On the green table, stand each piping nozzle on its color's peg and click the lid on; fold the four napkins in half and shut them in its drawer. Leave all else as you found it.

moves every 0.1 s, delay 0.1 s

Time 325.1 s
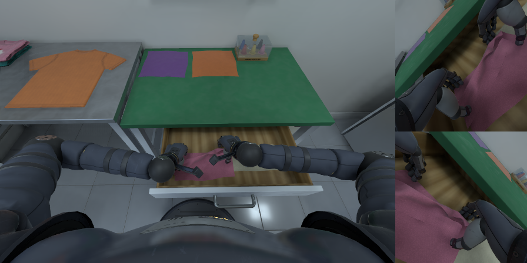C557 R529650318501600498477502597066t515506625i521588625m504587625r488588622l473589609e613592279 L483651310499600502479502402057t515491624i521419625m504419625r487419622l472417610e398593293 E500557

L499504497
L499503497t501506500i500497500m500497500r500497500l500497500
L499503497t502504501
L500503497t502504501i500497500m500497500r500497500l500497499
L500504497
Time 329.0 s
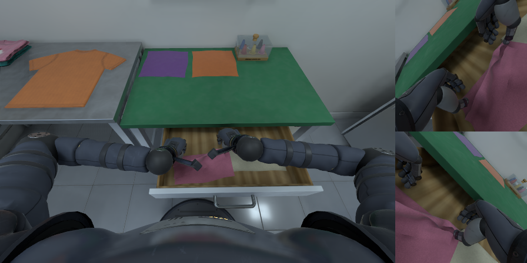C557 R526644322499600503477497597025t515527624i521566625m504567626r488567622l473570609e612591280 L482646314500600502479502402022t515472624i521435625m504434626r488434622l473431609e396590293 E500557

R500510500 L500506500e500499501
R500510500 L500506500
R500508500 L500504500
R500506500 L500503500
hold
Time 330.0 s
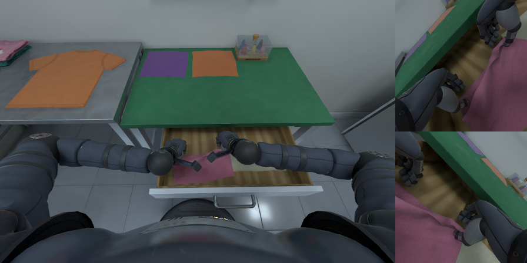C557 R526648323499600506477493597025t515527624i521566625m504567626r488567622l473570609e612593279 L482649314500600502479502402022t515472624i521435625m504434626r488434622l473431609e396591293 E500557

R499497504505500501500e500501499
R498499505504500501500e500502499 L500500500
R498500506504500501500
R498500506503500501500
R499500505502500501500
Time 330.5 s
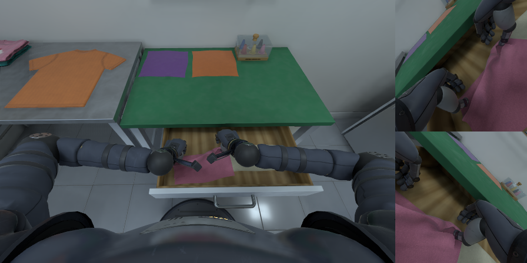C557 R525647325497599514477486596025t515527624i521566625m504567626r488567622l473570609e612594279 L482649314500600502479502402022t515472624i521435625m504434626r488434622l473431609e396590293 E500557

R499500506503500501500
R499501506
R499501506502500501500
R499500506503500501500
R499500505
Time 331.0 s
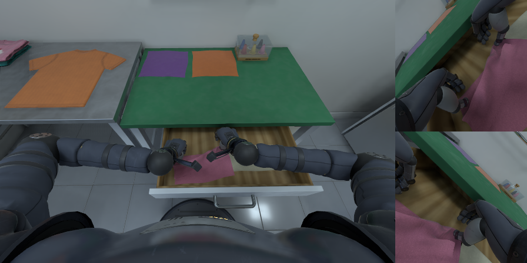C557 R524647329495598518478481596025t515527624i521566625m504567626r488567622l473570609e611594279 L482649314500600502479502402022t515472624i521435625m504434626r488434622l473431609e396590293 E500557

R499500504502500500500
hold
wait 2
Rr499502500
R500499500499500500500
R500498498498500500500m500501499
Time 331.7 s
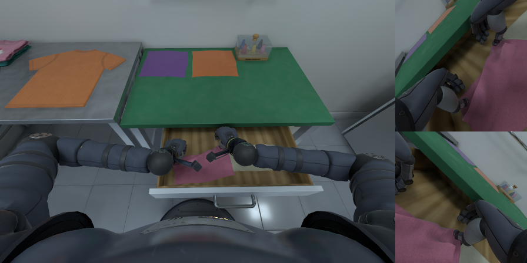C557 R524648330495598521478479595025t515526624i521566625m504566626r488566622l473570609e611595279 L482649314500600502479502402022t515472624i521435625m504434626r488434622l473431609e396590293 E500557

R500496495497500499500r500502500
R500495493496500499500
R499496491496500499500t500502500r500494500l500494500
R499496491496500499500t501510498i500495499m500497500
R500496491496500499500t500502500i500499500m500500501r500495500l500496500
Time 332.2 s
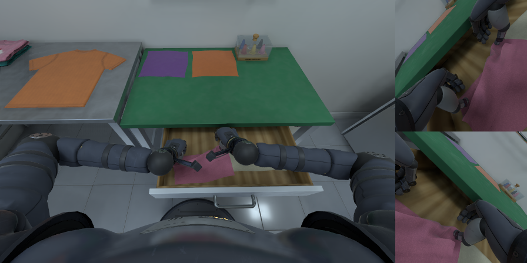C557 R524646326497599514478485596024t515527624i521566625m504567625r487565622l473567609e611594279 L482649314500600502479502402022t515472624i521435625m504434626r488434622l473431609e396590293 E500557

R500496491496500499500t501510498i500494499m500498500r500501500l500502500
R500496491496500499500t499497501i500501500m500499500
R499496491496500499500t500504499i500498499m500498499e499495505
R499497491496500499500t499494501i500503501m500499500e499496505
R499500491496500499500t500496501
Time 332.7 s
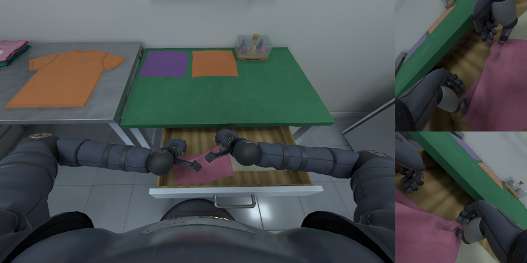C557 R524644322498600508478492597016t515533623i521563624m504565625r487565622l472567609e611593281 L482649314500600502479502402022t515472624i521435625m504434626r488434622l473431609e396590293 E500557

R500504493496500499500
R500507496
R500509497
R500510498499500500500
R500508499
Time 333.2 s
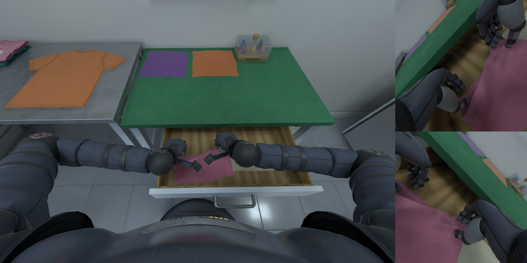C557 R524646318499600503478497597021t515529624i521565625m504564625r487565622l472567609e610594280 L482649314500600502479502402022t515472624i521435625m504434626r488434622l473431609e396590293 E500557

R500506499
R500504500
hold
hold
hold
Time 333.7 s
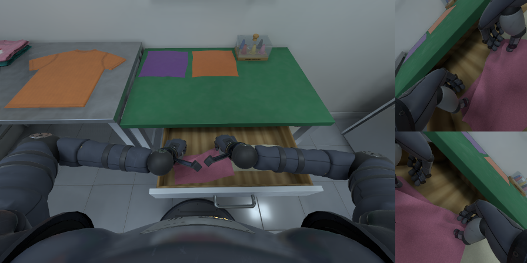C557 R524649318499600502478498597021t515529624i521565625m504564625r487565622l472567609e610595280 L482649314500600502479502402022t515472624i521435625m504434626r488434622l473431609e396590293 E500557

hold
R500501499
hold
R500501500
R500501500
R500501500
R500501500
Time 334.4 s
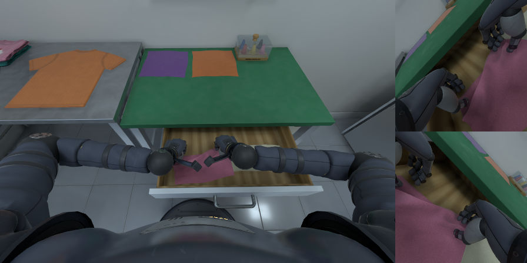C557 R524650318499600502478498597021t515529624i521565625m504564625r487565622l472567609e610595280 L482649314500600502479502402022t515472624i521435625m504434626r488434622l473431609e396590293 E500557

R500502500
hold
hold
R500501500t500505500i500495500m500496500r501494500l500495500
hold
Rt500505500i500495500m500496500r500494500l500495500
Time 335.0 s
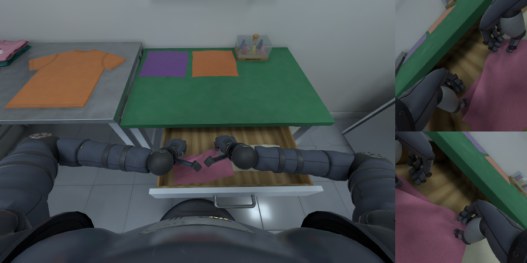C557 R524650318499600502478498597015t515532624i521562626m504562625r488560622l472563609e610595280 L482649314500600502479502402022t515472624i521435625m504434626r488434622l473431609e396590293 E500557

R500502500t500505500i500494500m500496500r500494500l500495500
Rt500505500i500495500m500496500r500494500l500495500
Rt500505500i500494500m500496500r500494500l500495500
R500501500t500506500i500494500m500496501r500494500l500495500
Rt500506500i500494500m500496501r500494500l500495500
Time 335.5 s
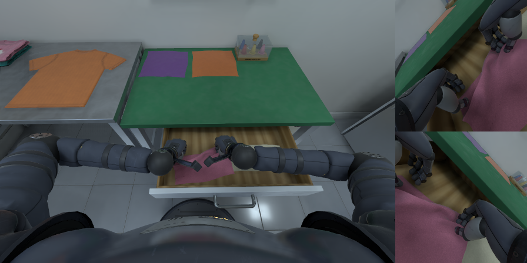C557 R524650318499600502478498597004t515536625i521555626m504556625r488553622l472557609e610595280 L482649314500600502479502402022t515472624i521435625m504434626r488434622l473431609e396591293 E500557

Rt500506500i500493499m500495500l500495500
Rt500508499i500494498m500494499l501495500
R501502501t500504499m500493499
Rt501511496i499494498m500496498
R501502500t503529488i498485494m501492495l500499500
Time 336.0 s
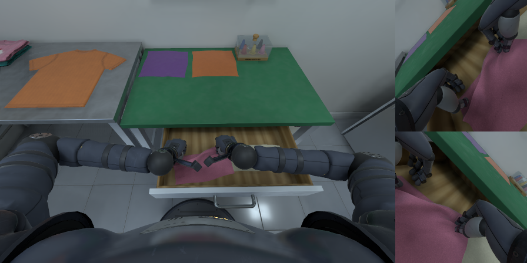C557 R524650318499600502478498597000t514537626i522550625m504552627r488548622l473550609e610595280 L482649314500600502479502402022t515472624i521435625m504434626r488434622l473431609e396590293 E500557

Rt505543478i497478489m501488493
Rt506547474i496476487m501487492
hold
Rm503490494
hold
R500502500
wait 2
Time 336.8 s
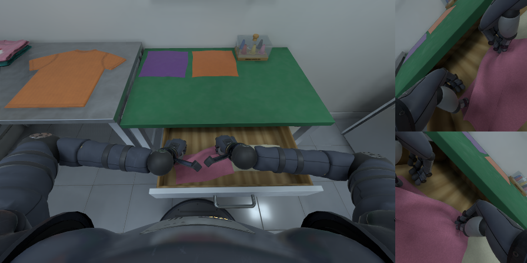C557 R524650318499600502478498597000t515544625i523552626m502549625r488547622l472549609e610595280 L482649314500600502479502402022t515472624i521435625m504434626r488434622l473431609e396590293 E500557

hold
hold
Rm503490495
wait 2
R501499500
R501497499499500500500
R501494498t506540476
R501491498
R501490497499500499500
R501490496
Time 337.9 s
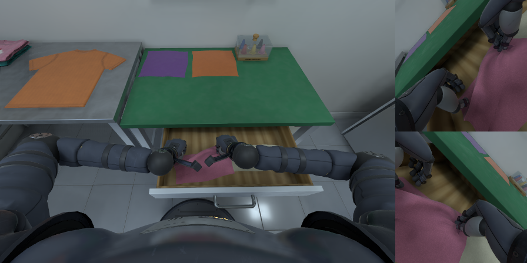C557 R524647317499600501478499597000t515545624i523552626m502549625r488547622l472549609e611594280 L482649314500600502479502402022t515472624i521435625m504434626r488434622l473431609e396590293 E500557

R502492495
R504494493499500500500
R505496492
R506498492499500500500
R505499491
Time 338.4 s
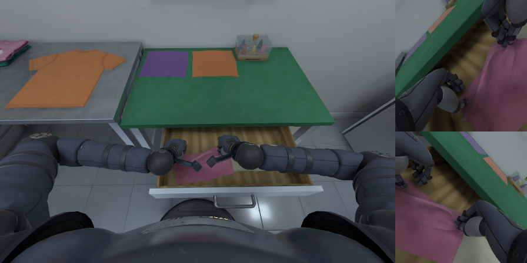C557 R526644314500600499477501597000t515545624i523552626m502549625r488547622l472549609e613592278 L482649314500600502479502402022t515472624i521435625m504434626r488434622l473431609e396590293 E500557

R505500491499500499500
R506500491498500499500
R506499490
R505500490
R505502491499500500500
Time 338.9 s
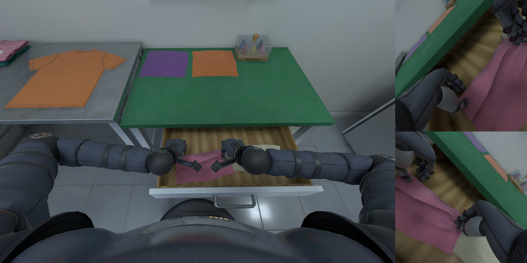C557 R529643308501600497477503597000t515545624i523552626m502549625r488547622l472549609e616592275 L482649314500600502479502402022t515472624i521435625m504434626r488434622l473431609e396590293 E500557

R505503492
R504503491
R504504491
R504504493e503498496
R503504495e502498498
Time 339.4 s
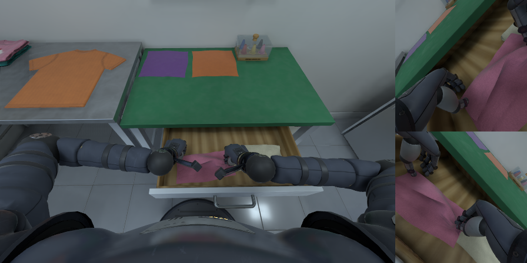C557 R531645304501600496477504597000t515545624i523552626m502549625r488547622l472549609e618591272 L482649314500600502479502402022t515472624i521435625m504434626r488434622l473431609e396590293 E500557

R501503496
hold
hold
R501500500
hold
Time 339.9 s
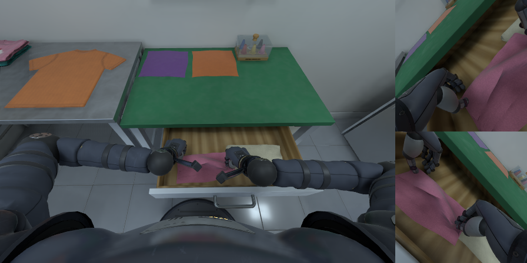C557 R532646302501600496477504597000t515545624i523552626m502549625r488547622l472549609e618591271 L482649314500600502479502402022t515472624i521435625m504434626r488434622l473431609e396590293 E500557

R500500500t506538477
Rt504527486i496482492m503495497r499505500l499505500
R500501501501500500500t502502497i498500498m502509501r499511500l499510501
Rt500484500i499513500m501516501r499521502l500516500
R500501501t500481500i497515499m501514499r500515500l500513500
R500501501t501480501i497514499m501511500r501509499l501506499
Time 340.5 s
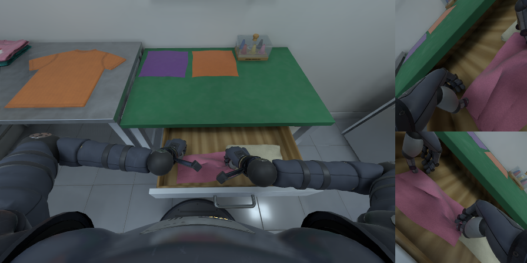C557 R532646302501600497477503597006t515538623i522559626m503561626r486563623l472562610e618591271 L482649314500600502479502402022t515472624i521435625m504434626r488434622l473431609e396590293 E500557

R499501501t500492500i498505499m500504500l501506500
R500501501501500500500
R500501501t500501500i501498500
R500501501
hold
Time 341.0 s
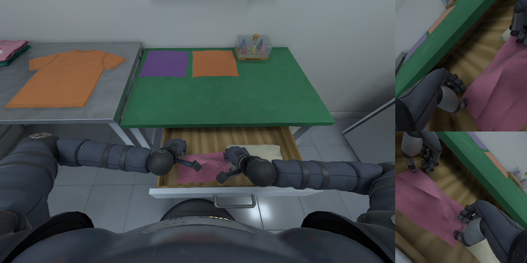C557 R532647303501600498477502597027t515526624i521567625m504567625r488567621l473569610e618591271 L482649314500600502479502402022t515472624i521435625m504434626r488434622l473431609e396590293 E500557

R499495502501500501500
R498490502
R497488503501500500500
R496488505
R495491508501500500500
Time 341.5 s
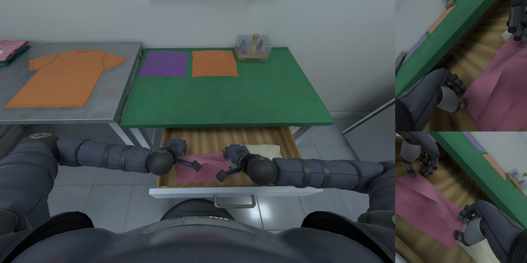C557 R531644304500600499477501597026t515526624i521566625m504567625r488567621l473570610e618591272 L482649314500600502479502402022t515472624i521435625m504434626r488434622l473431609e396590293 E500557

R494495511
R493499512
R493500513501500500500
R493500513
R493501512
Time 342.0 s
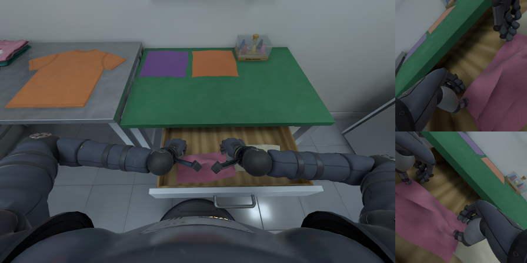C557 R528641311500600501477499597026t515526624i521566625m504567625r488567621l473570610e614592277 L482649314500600502479502402022t515472624i521435625m504434626r488434622l473431609e396590293 E500557

R493503511501500501500e494500508
R495505511
R497508508
R498512504
R499513502
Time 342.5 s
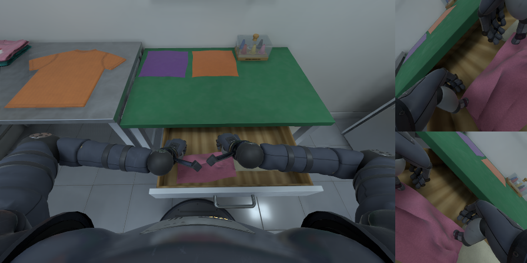C557 R525644316499600501477498597026t515526624i521566625m504567625r488567621l473570610e611593280 L482649314500600502479502402022t515472624i521435625m504434626r488434622l473431609e396590293 E500557

R500511502
R500508501
R500505500
R500502500
hold
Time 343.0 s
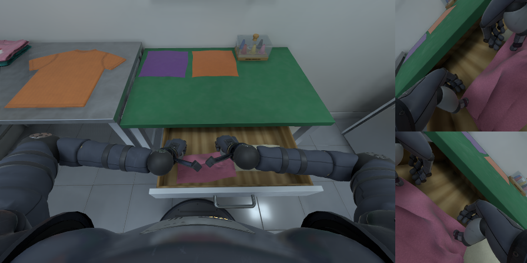C557 R525649317499600502477498597026t515526624i521566625m504567625r488567621l473570610e611595279 L482649314500600502479502402022t515472624i521435625m504434626r488434622l473431609e396590293 E500557

hold
R500500500
R500501500 L500502500
R500502500 L500503500
L500503500
R500501500 L500502500
R500502500 L500502500
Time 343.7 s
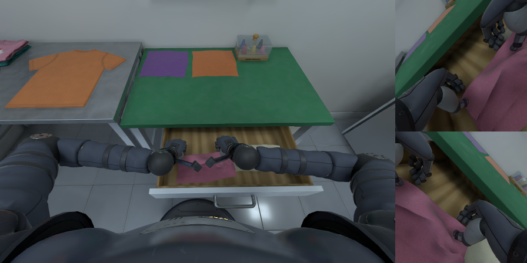C557 R525650317499600502477498597026t515526624i521566625m504567625r488567621l473570610e611595279 L482650314500600502479502402022t515472624i521435625m504434626r488434622l473431609e396591293 E500557

L500503500
R500501500
R500502500 Lt500501500
hold
hold
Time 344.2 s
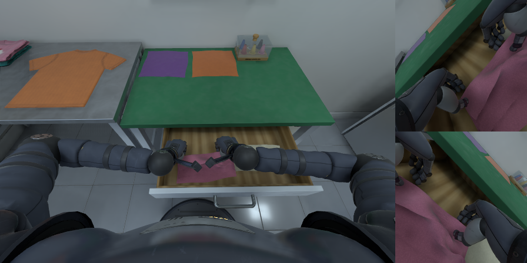C557 R525650317499600502477498597025t515526624i521566625m504567625r488567621l473570610e611595279 L482651314500600502479502402022t515472624i521435625m504434626r488434622l473431609e396591293 E500557

Rt500501501
R501502500t500504500i500496500m500495500r500495500l500495500 Lt501496501i500505500m500506500r500505500l500505500
Rt500504500 L499502499
Rt500505500i500496500m500495500r500495500l500494500 Li500506500m500506500r500506500l500505500
R501502499i500496500m500495500r500495500l500494500 L499503499t500494500i500506500m500506500r500506500l500505500
Rt500504500i500496500m500495500r500495500l500494500 Lt500494500i500506500m500506500r500505500l500505500
Rt500505500i500496500m500495500r500495500l500494499 L499502500t500493500i500506500m500506500r500506500l500505500
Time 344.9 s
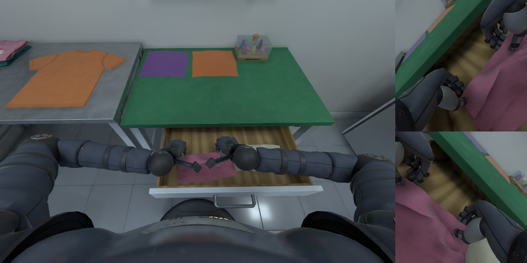C557 R525650317499600502477498597014t515531624i521560625m504559625r488559622l473560610e611595278 L482650314500600502479502402007t514466625i521443626m504444626r488443622l472440609e396591293 E500557

R501503499t500505500i500496500m500495500r500495500l500494499 L499502500t501493499i500506499m500506499r500506500l500505500
Rt500505500i500496500m500495500r500495500l500494500 L499503499t501493499i500507499m500506499r500506500l500505500
Rt500506500i500496500m500494500r500495500 Lt501493500i500507499m500506500r500506499l500505500
R501503499t500506499i500496500m500494499r500495500l500495500 Lt501498500r500505499l500505500
Rt500507499i500495500m501493499r500495500l500495500 L499503500t501489496i499507497m501503498l500505500
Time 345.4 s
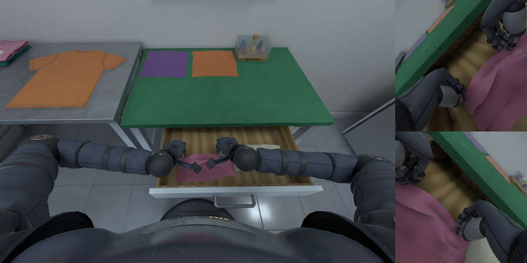C557 R525650316499600502477498597003t515536625i521555626m503553627r487552622l472552609e611595278 L482650313500600502479502402000t515462626i522448626m504451627r488452621l472447609e396591293 E500557

Rt500501500i500495500m501493499r500495500 Lt503472488i498516493m501508495
Rt500501499i500494499m501497498 Lt505459478i497523489m501512493
Rt500504499m500497498 Lt506457475i496524488m501513493
Rt502521493i499491496m500493496
Rt504535485i498484493m501489495
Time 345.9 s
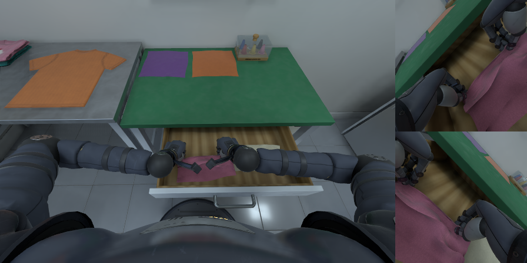C557 R525650316499600502477498597000t515536625i522550626m504550626r487547622l472549609e611595278 L482650313500600502479502402000t515458624i522449626m505451626r488453621l472451609e396591293 E500557

Rt506544476i497478489m502487493 L499503500500500500500
Ri498478488 Li497524488
R500501500500500500500 L500500500
R500500500t506539477i498475488m503488494
L500501501
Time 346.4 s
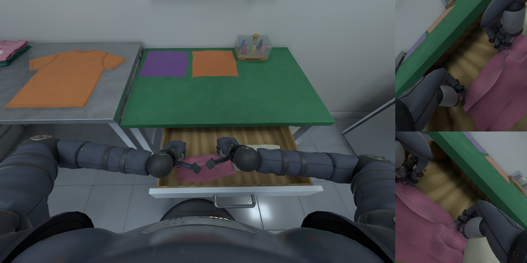C557 R525650316499600502477498597000t515544623i522553626m502546624r487547622l472549609e611595278 L482650313500600502479502402000t514458624i522449626m505451626r488453621l472451609e396591292 E500557

hold
Rt505538477
Ri496475487
R500499500t505538477 L500498500
R500496499 L500495500
R500493499 L500492500
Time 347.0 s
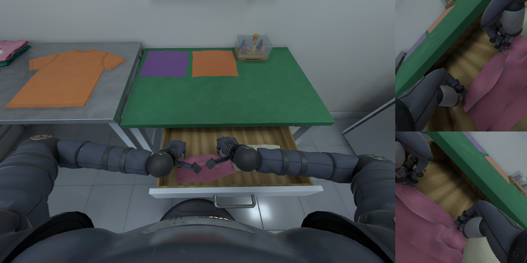C557 R525649316499600502477498597000t516544623i523552626m504547625r487547622l472549609e611595278 L482650313500600502479502402000t514458624i522449626m505451626r488453621l472451609e396591292 E500557

R500490498499500500500 L500490499499500500500
R500489498 L499489499
R500489498 L499489500
R500489498500500499500 L500489499
R500489498 L500489499
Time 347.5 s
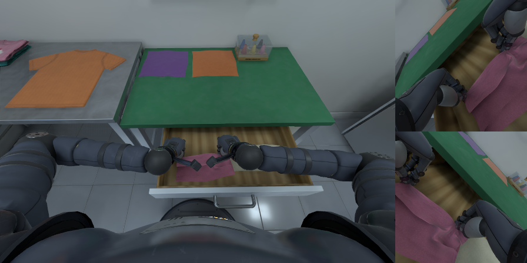C557 R525643315500600501477499597000t516544623i523552626m504547625r487547622l472549609e612593279 L482643312500600501479501402000t514458624i522449626m505451626r488453621l472451609e396589294 E500557

R499489498499500500500 L499489499499500500500
R499490498 L499489499
R499488498498500500500 L499488499498500500500e500492505
R499486498497500500500 L499487499497500500500e500490506
R499484497496500500500 L499484498496500500500
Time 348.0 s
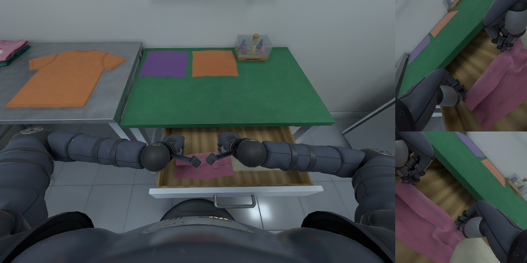C557 R525637314500600498477502597000t516544623i523552626m504547625r487547622l472549609e611591281 L482637312500600498479498402000t515458624i522449626m505451626r488453621l472451609e395585296 E500557

R498482496496500499500 L498482498496500500500
R498480496496500499500e497490512 L498479498496500500500
R498479497496500500500 L498479497496500500500
R498479496495500500500 L498479497495500500500
R498480494494500500500 L498480495494500500500
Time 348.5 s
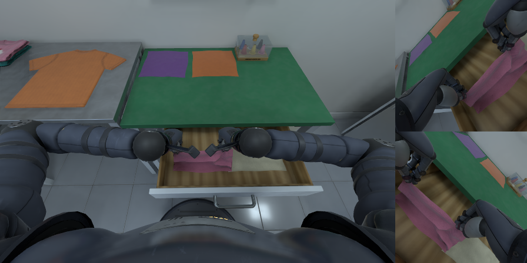C557 R524627311500600491478509597000t516545623i523552626m504547626r487547622l472549609e610588286 L481627310500600491479491403000t515457624i522449626m505451626r488453621l472451609e394581297 E500557

R498481491493500500500 L498481493494500500500
R498483488492500499500 L498484490493500500500
R498488486492500499500 L498488487492500500500
R499492485493500500500 L498492486492500500500
R499494487493500500500 L498494488493500500500
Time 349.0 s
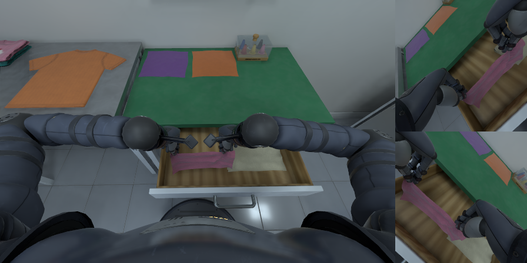C557 R523618304500597476478523595000t516546623i523553626m504547626r487547622l472549609e607585291 L479618303501597476479477405000t515457624i522449626m505451626r488453621l472451609e393576299 E500557

R499495489494500500500 L499495490494500500500
R499497492496500500500 L499497492495500500500
R500498494497500500500 L500498494497500500500
R500499497 L500499497e500496502
hold
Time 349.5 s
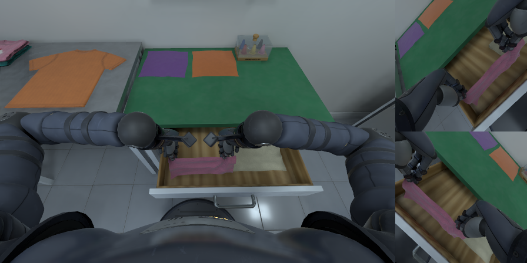C557 R522616300500595469478530593000t516546623i523553626m504547626r487547622l472549609e606585292 L479616299501595469479470407000t515457624i522449626m505451626r488453621l472451609e393575300 E500557

hold
hold
hold
hold
hold
